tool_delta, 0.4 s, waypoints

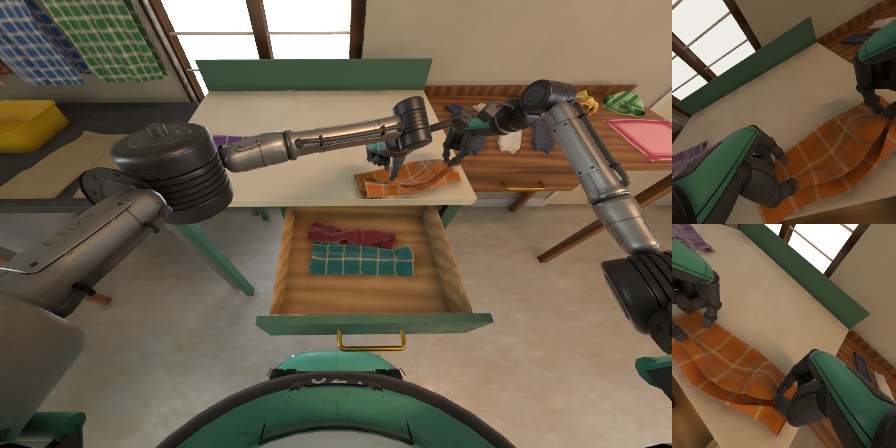R 302 390 482, -9 99 -10, -35 6 93, 0, tips 16 39 123, 17 53 123, 6 45 63, -10 43 56, -22 42 51. L 137 390 442, 12 99 3, 21 0 -98, 12, tips 15 -28 125, 15 -66 126, 6 -44 74, -10 -40 65, -21 -39 58. Base. Head 0 48. Camera 1294, 0 82 58, 100 0 0

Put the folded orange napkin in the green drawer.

R500500500t500509497i501493498m500499501r500500500l501499500 L463495479500500500513t500509500i500492500m500500500r500500502l500500502 B500500500
